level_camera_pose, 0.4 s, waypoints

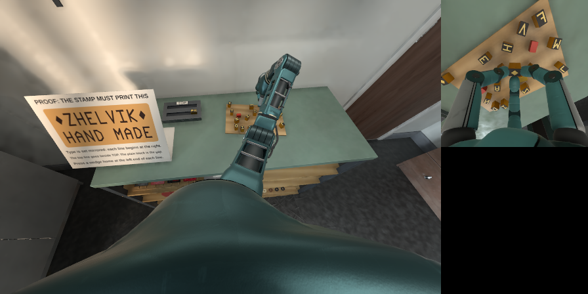R 210 521 541, 8 100 1, 44 -2 -90, 13, tips 0 -19 152, 17 10 152, -5 3 146. Base. Camera 599, 0 86 51, 100 0 0
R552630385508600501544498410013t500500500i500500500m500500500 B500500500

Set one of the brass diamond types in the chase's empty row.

R546629392531594514578483439000t500510496i487493494m500499500
